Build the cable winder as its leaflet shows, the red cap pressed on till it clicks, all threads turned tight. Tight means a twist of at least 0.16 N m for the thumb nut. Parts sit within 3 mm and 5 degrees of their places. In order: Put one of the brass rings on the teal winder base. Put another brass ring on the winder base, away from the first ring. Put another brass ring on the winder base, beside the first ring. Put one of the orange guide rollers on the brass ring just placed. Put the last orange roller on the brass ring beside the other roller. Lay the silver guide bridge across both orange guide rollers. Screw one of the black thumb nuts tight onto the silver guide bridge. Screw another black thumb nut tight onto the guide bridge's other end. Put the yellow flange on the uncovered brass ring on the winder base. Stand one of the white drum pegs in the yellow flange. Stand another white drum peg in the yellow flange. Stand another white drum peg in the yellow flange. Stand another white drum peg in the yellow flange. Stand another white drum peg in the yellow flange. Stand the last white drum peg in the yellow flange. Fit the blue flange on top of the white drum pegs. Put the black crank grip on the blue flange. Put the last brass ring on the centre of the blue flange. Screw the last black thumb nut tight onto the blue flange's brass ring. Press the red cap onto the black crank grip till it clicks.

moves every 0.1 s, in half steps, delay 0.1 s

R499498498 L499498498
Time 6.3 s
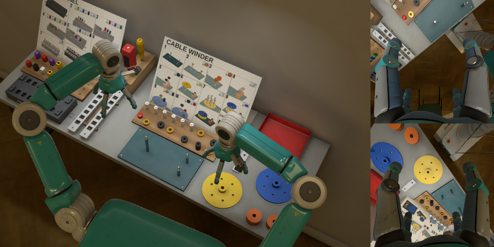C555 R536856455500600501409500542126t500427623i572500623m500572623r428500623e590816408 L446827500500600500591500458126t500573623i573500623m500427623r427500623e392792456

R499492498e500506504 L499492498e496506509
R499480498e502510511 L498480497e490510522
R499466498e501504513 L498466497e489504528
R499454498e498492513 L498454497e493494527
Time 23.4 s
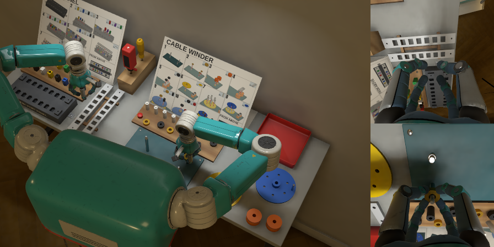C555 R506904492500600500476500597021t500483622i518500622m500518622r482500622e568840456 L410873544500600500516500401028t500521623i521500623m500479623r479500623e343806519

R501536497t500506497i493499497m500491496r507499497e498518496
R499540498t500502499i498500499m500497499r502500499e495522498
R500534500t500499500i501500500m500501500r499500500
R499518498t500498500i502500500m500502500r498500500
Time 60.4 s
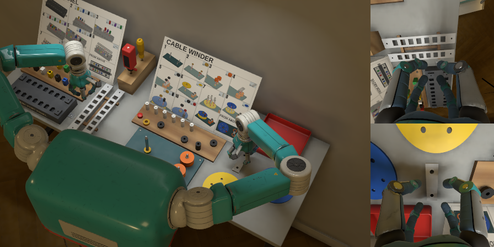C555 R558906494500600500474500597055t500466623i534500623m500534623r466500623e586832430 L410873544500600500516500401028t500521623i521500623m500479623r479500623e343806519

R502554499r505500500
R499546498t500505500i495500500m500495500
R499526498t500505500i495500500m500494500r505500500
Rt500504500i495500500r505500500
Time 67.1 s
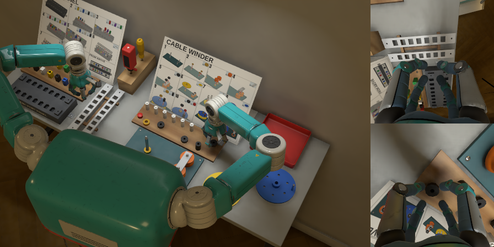C555 R533907513500600500419500559040t500474623i526500623m500527623r474500623e571836453 L410873544500600500516500401028t500521623i521500623m500479623r479500623e343806519

R500516500m500495500r505500500
R499532498t500506500i494500500m500495500
R499524498t500505500i494500500m500495500r505500500
Rt500504500m500495500r505500500
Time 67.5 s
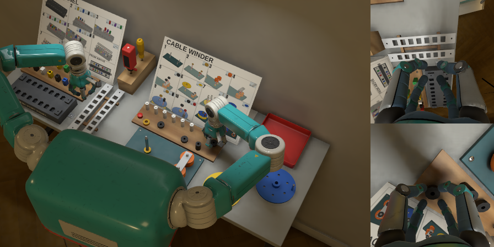C555 R533912513500600500419500559030t500479623i521500623m500523623r478500623e570839454 L410873544500600500516500401028t500521623i521500623m500479623r479500623e343806519

Rt500503498i495500498m500495498r505500498
Rt500507496i489500494m500489495r510500495
R499494498500498500500t500509495i487500493m500487494r513500494
R494478494500492500500t500509496i487500493m500487494r513500494
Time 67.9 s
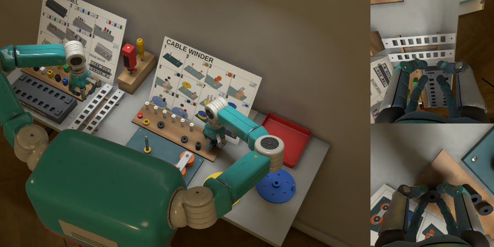C555 R533912513500600500419500558025t500482622i518500623m500520623r480500622e570839454 L410873544500600500516500401028t500521623i521500623m500479623r479500623e343806519

R483460486500480500500t500510495i486500493m500486493r514500493
R464448472500456500500t500510496m500485493
R447446458500434500500r514500493
R437452452501422502500e500470504
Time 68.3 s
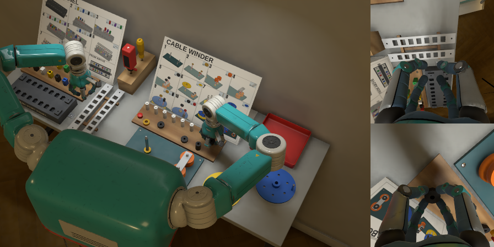C555 R527904509500600500407500537023t500482622i518500622m500519622r481500622e572834453 L410873544500600500516500401028t500521623i521500623m500479623r479500623e343806519

R436460451500418500500e496470509
R435464449500420500500
R435468449498428501500
R446482456498450501500
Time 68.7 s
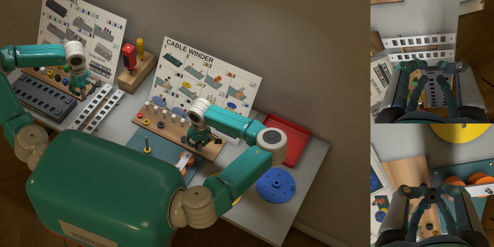C555 R513896498500600500403500478023t500482622i518500622m500519622r481500622e570828455 L410873544500600500516500401028t500521623i521500623m500479623r479500623e343806519

R460498469500472500500
R480502484500488500500
hold
R499498498
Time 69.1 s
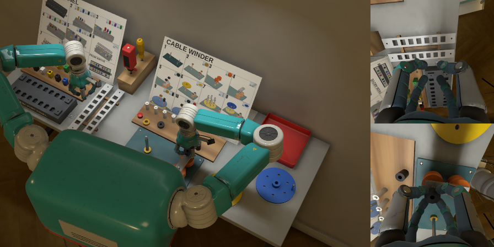C555 R506895492500600500409500459023t500482622i518500622m500519622r481500622e569829457 L410873544500600500516500401028t500521623i521500623m500479623r479500623e343806519

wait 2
R499502498
R499506498
R501508497
R501506497
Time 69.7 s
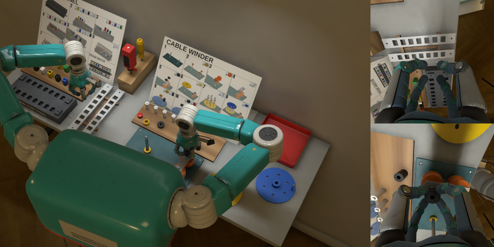C555 R506896492500600500409500459023t500482622i518500622m500519622r481500622e568830457 L410873544500600500516500401028t500521623i521500623m500479623r479500623e343806519

R499504498
R499504498
R500506500
R500506500
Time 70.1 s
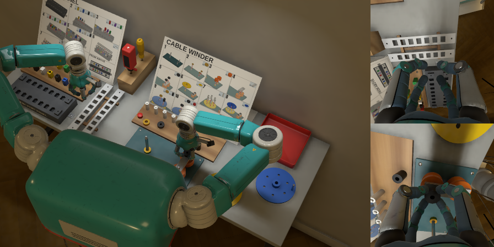C555 R506898492500600500409500459023t500482622i518500622m500519622r481500622e568831457 L410873544500600500516500401028t500521623i521500623m500479623r479500623e343806519

R499502498
hold
hold
R499498498500546500500
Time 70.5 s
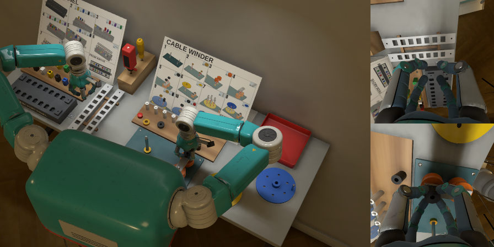C555 R507899492500600500409500459023t500482622i518500622m500519622r481500622e568831457 L410873544500600500516500401028t500521623i521500623m500479623r479500623e343806519

R499498498500592500500
R499498498500608500500
R499498498502608499500e501510497
R500498500501610497500
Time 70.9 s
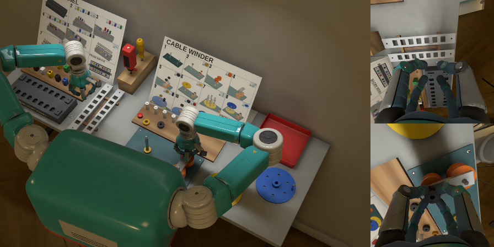C555 R506899492500600500405500532023t500482622i518500622m500519622r481500622e569834456 L410873544500600500516500401028t500521623i521500623m500479623r479500623e343806519

R500498500499610498500
R500498500500610500500
R500498500502610499500e501510497
R500498500502612499500
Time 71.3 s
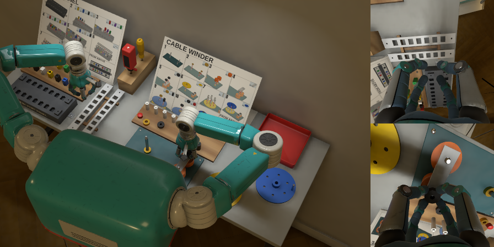C555 R506899492500600500460500592023t500482622i518500622m500519622r481500622e569836456 L410873544500600500516500401028t500521623i521500623m500479623r479500623e343806519

R500498500501610497500
R500498500499610498500
R502498499500610500500
R502498499502610499500e502512495
